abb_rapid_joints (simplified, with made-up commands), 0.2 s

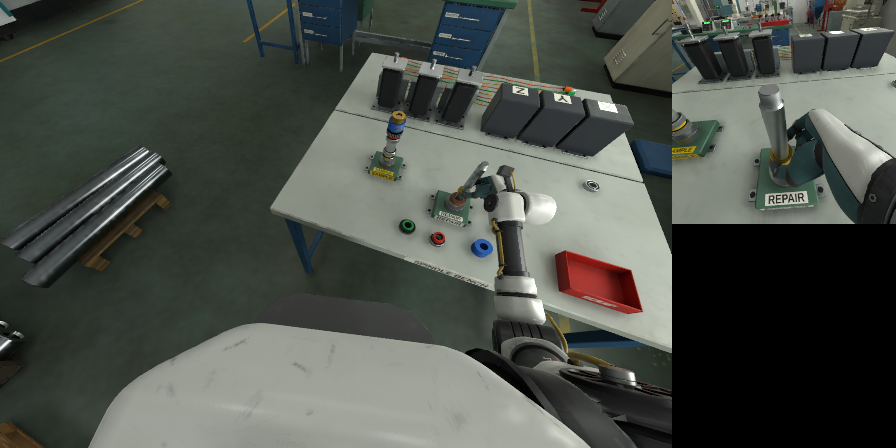R joints 13 28 89 34 -50 47, 572 -366 117, 37 53 -77, 82 -58 0, 19, tips 15 23 124, 15 70 125, 7 45 63, -10 43 56, -22 42 51. Torso joints 462. Base. Camera 58 3 698, 50 6 -86, 11 -99 0
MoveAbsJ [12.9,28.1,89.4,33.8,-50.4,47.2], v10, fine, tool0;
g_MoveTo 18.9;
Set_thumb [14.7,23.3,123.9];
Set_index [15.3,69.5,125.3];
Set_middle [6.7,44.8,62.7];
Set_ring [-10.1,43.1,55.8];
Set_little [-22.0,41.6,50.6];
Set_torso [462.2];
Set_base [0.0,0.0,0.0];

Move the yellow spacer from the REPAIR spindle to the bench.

MoveAbsJ [13.0,29.0,91.2,33.9,-52.0,48.5], v40, fine, tool0;
g_MoveTo 3.5;
Set_thumb [16.2,39.6,119.9];
Set_index [17.3,53.7,121.2];
Set_middle [6.7,44.8,62.6];
Set_ring [-10.2,43.3,55.7];
Set_little [-21.7,41.6,50.5];
Set_base [-0.2,0.1,0.0];
